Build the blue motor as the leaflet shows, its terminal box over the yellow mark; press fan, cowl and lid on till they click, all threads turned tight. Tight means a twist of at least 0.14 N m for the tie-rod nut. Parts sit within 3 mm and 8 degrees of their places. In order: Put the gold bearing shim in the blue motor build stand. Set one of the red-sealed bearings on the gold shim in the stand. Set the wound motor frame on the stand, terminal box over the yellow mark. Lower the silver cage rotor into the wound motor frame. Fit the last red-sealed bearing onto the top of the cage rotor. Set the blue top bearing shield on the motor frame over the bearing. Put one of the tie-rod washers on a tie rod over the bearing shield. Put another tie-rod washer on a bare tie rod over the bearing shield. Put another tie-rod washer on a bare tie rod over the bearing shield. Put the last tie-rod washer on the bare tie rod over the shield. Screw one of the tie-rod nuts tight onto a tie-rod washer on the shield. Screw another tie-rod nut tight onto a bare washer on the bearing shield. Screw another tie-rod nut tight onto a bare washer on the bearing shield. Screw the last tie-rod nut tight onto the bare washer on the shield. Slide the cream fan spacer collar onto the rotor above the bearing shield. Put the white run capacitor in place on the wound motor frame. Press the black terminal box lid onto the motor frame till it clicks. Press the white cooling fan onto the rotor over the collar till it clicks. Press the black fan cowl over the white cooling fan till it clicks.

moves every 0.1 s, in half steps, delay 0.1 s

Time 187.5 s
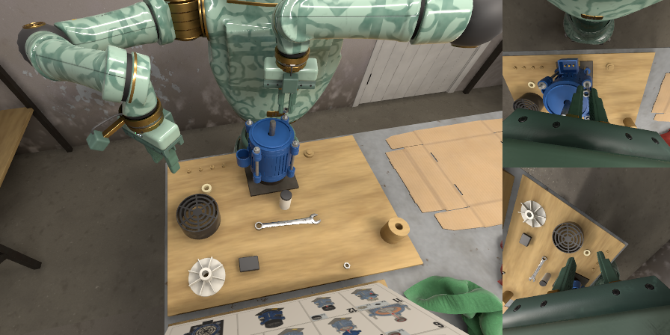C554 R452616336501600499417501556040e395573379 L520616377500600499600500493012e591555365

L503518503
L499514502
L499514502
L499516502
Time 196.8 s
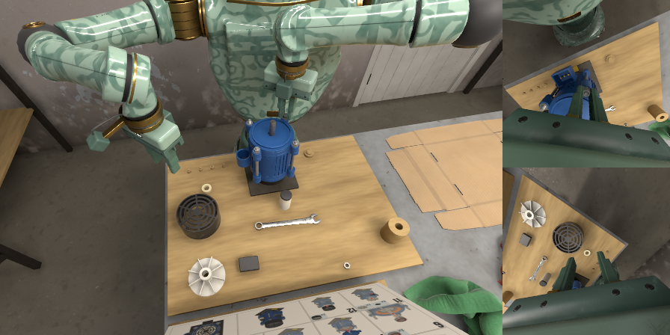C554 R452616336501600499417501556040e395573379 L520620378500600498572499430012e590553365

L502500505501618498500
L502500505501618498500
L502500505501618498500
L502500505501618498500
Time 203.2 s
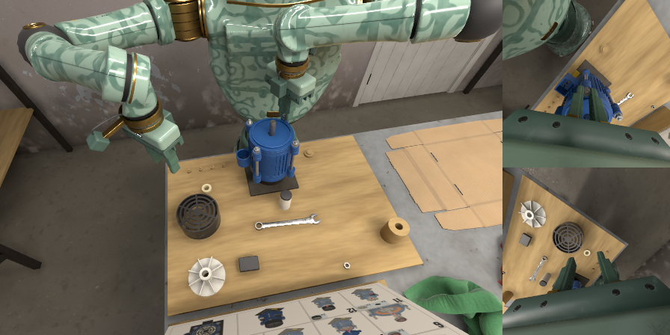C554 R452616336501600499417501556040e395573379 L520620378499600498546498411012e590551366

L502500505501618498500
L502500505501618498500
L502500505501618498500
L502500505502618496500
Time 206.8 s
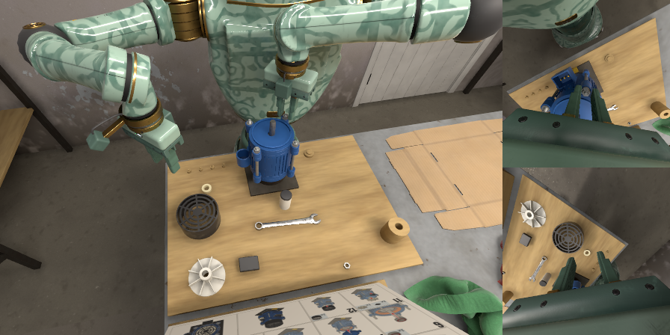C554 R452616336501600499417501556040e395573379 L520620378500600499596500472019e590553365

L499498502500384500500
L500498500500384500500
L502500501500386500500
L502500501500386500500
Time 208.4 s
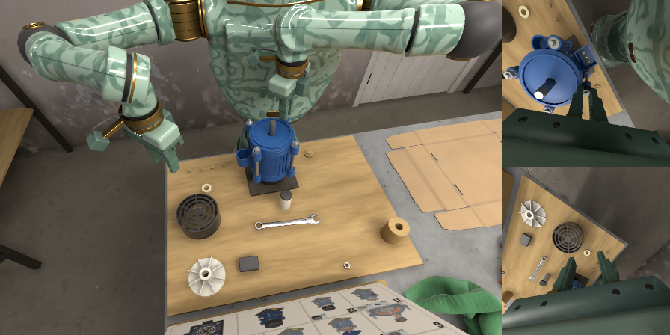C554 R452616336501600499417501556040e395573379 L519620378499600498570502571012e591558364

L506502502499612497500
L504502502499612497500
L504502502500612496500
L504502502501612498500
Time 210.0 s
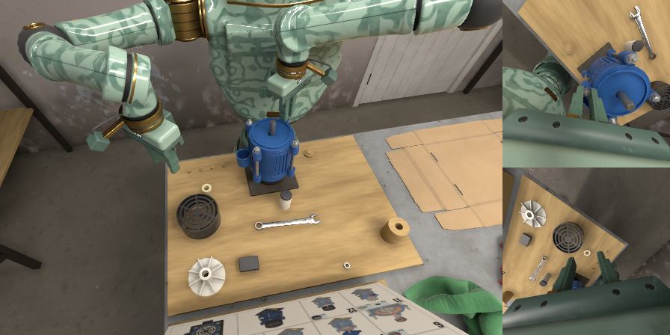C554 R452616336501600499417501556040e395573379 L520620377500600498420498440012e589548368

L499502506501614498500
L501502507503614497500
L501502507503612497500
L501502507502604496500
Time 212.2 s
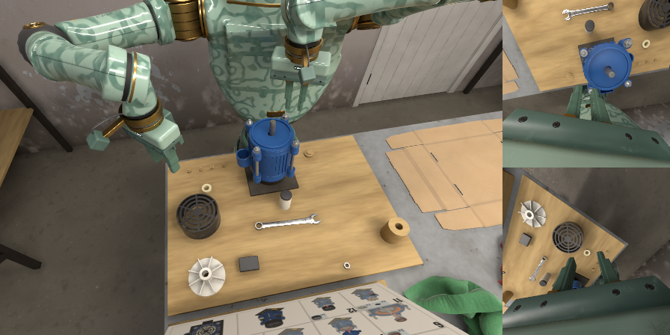C554 R452616336501600499417501556040e395573379 L525607365500600498400500508017e598542373

L543546399500410500500e515528489
L540556402498412499500
L541562404498414499508
L540568406498416499500
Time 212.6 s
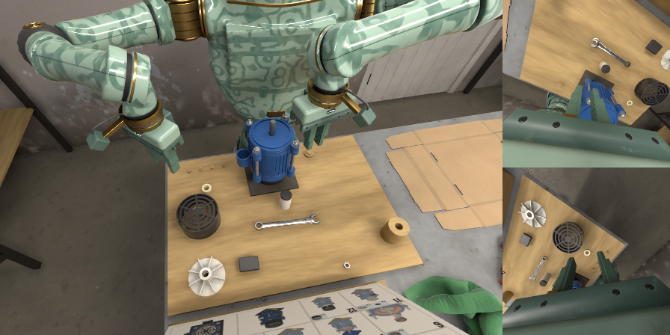C554 R452616336501600499417501556040e395573379 L534616343500600499417500444017e600549370

L539570408498418499500
L537572409498420499500
L537572409497420501500
L536574411497420501500
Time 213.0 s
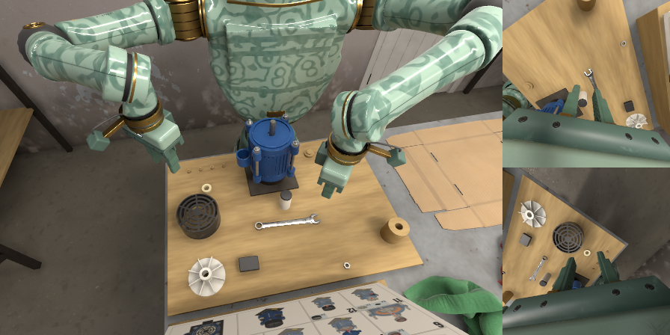C554 R452616336501600499417501556040e395573379 L542631323500600500465500406025e598561365

L537576414498422499500
L536576415496426498500
L532574420496430498500
L525560437498442499500
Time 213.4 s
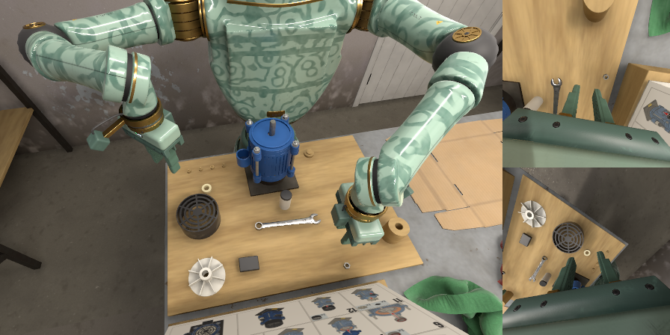C554 R452616336501600499417501556040e395573379 L550647304500600500523500403025e590576360

L516542457497460501500
L508522477496480500500
L503508493
hold
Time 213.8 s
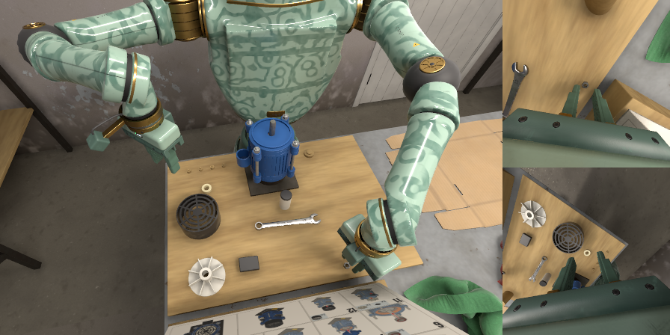C554 R452616336501600499417501556040e395573379 L553655296500600499547499411025e584582359

hold
hold
L498504504501532498500
L498510506501562498500
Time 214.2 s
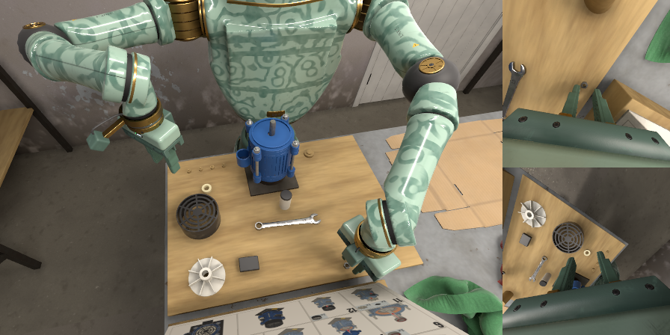C554 R452616336501600499417501556040e395573379 L553655296500600499538499407025e584582359

L498522506500562500500
L498532504500548500500
L499534502500526500500
L499526502500508500500
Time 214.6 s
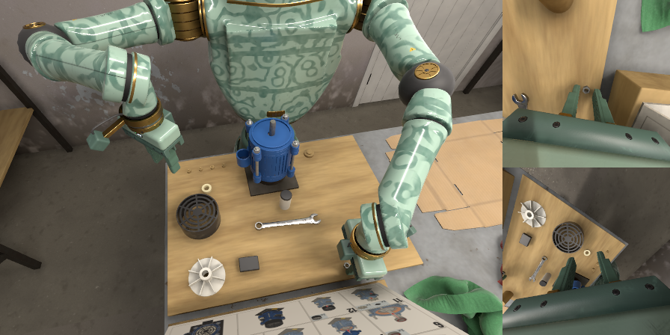C554 R452616336501600499417501556040e395573379 L553662296500600499503499400025e583586359

L499514502
L500506500500500500475
hold
hold
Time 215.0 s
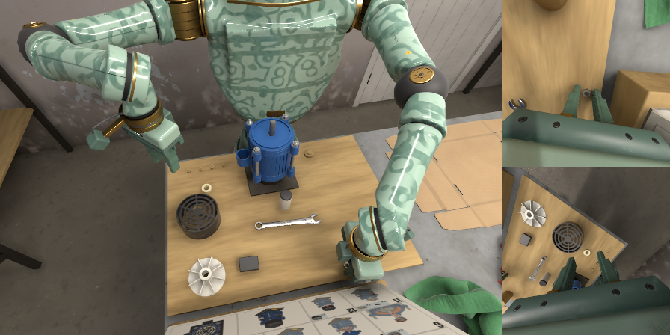C554 R452616336501600499417501556040e395573379 L553663297500600499502499400012e582587360

hold
hold
L500506500
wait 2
L497480501498496499500
L495452507498492499500
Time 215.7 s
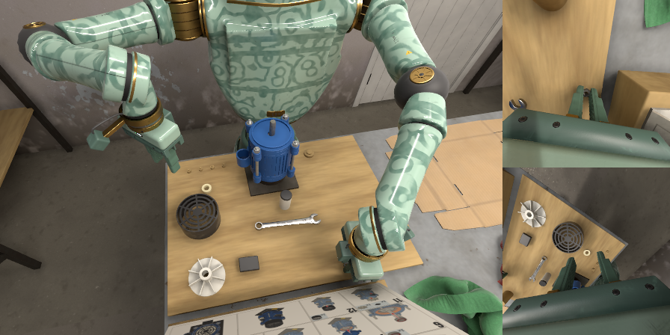C554 R452616336501600499417501556040e395573379 L553663296500600499502499400012e583586359

L484424523500478500500
L471410542502464501500
L459408554502450501500
L454416563502440501500
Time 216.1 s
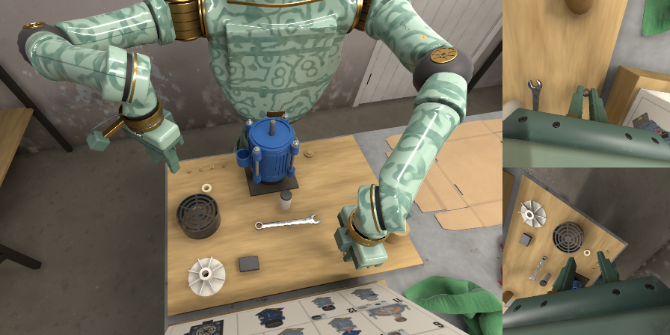C554 R452616336501600499417501556040e395573379 L548646302501600498522498403012e590572361

L449422568502436501500
L447426573501432503500
L446432577502428501500
L442434580502426501500
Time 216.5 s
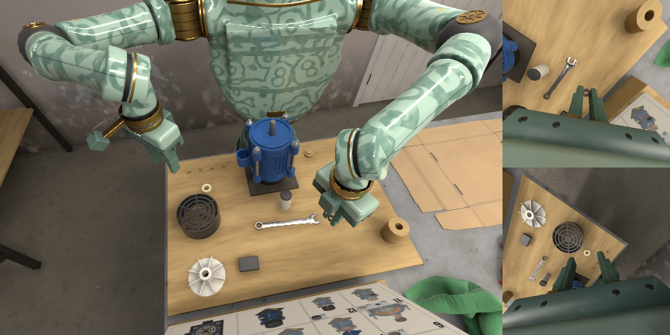C554 R452616336501600499417501556040e395573379 L537630317500600498566498425012e593560363

L440438581502424501500
L439442583502422501500
L438448584502420501500
L438450584502420501500
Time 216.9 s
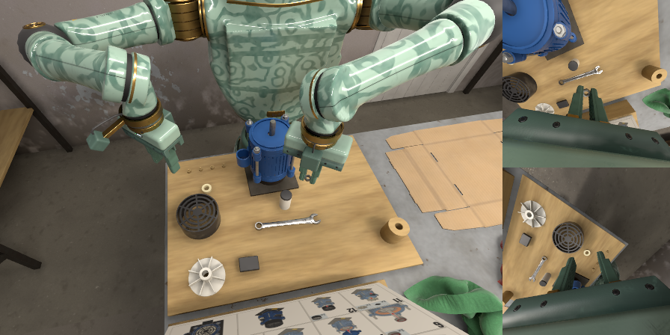C554 R452616336501600499417501556040e395573379 L523616337500600498598499480012e589552366

L435454585502420501500
L434460589502418501500
L433468591500416500500
L434478589500414500500
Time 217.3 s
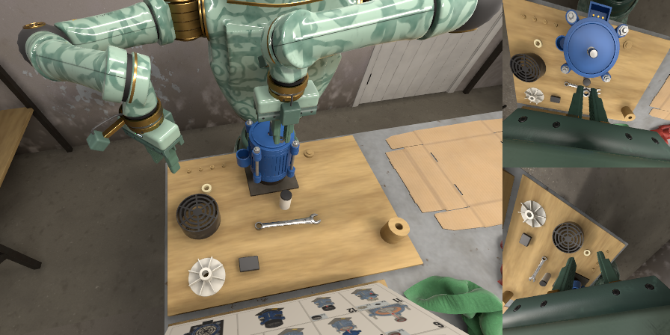C554 R452616336501600499417501556040e395573379 L511608353500600498594500533012e580547367

L437498586502418501500
L445518579501426503500
L462534553501450503500
L480540526502474501500
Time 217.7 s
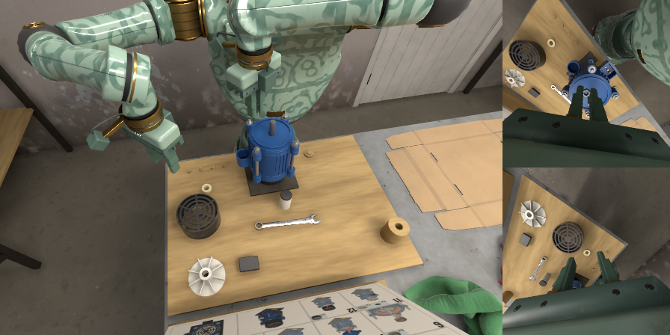C554 R452616336501600499417501556040e395573379 L497610372500600498559501581012e569548366

L493528510
L499510502
hold
hold
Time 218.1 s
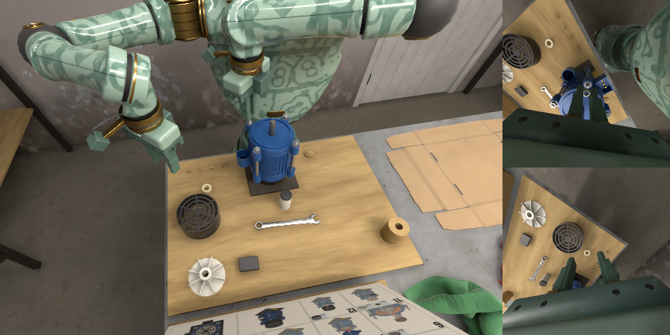C554 R452616336501600499417501556040e395573379 L496614373500600499556501583012e568551365

hold
hold
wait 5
L502512505
L503524508499500502500
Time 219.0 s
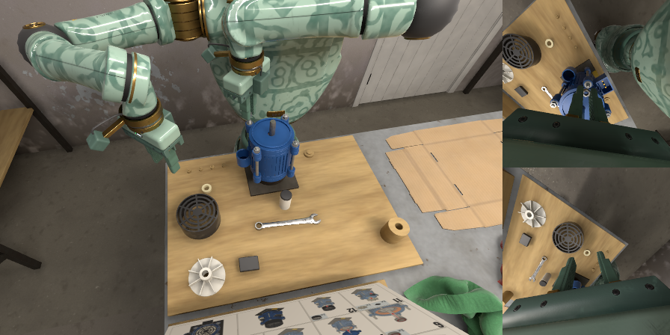C554 R452616336501600499417501556040e395573379 L497615373500600499556501583012e568551365

L501524507
L501518503
L501516503
L501514503
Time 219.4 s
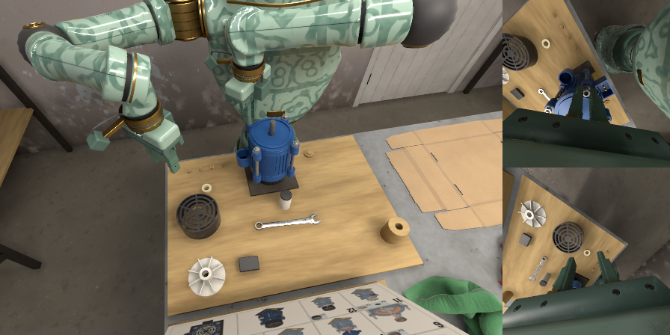C554 R452616336501600499417501556040e395573379 L497619374499600498556502583012e568554364

L501508503
hold
hold
L501502503500544500500
L501502503500588500500
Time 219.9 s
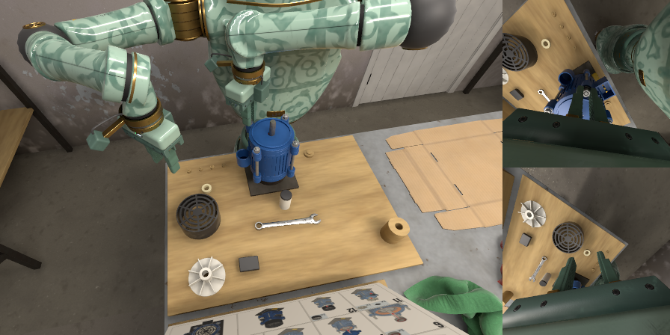C554 R452616336501600499417501556040e395573379 L497620374499600499566502575012e568554364

L501502503499606497500
L501502503499608497500
L499502502500608500500
L499500502500608500500
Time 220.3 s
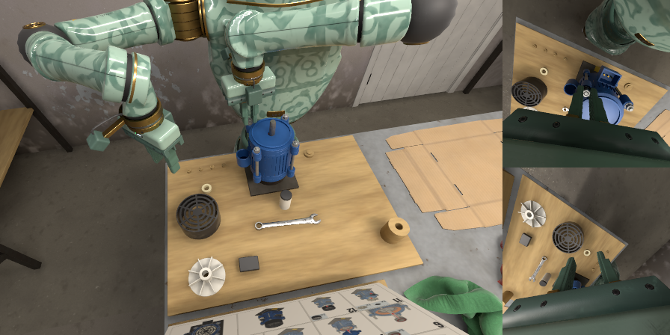C554 R452616336501600499417501556040e395573379 L497620374500600499599501515012e568552365

L499500502498608499500
L499500502500608500500
L498500504500608500500
L498500504500606500500
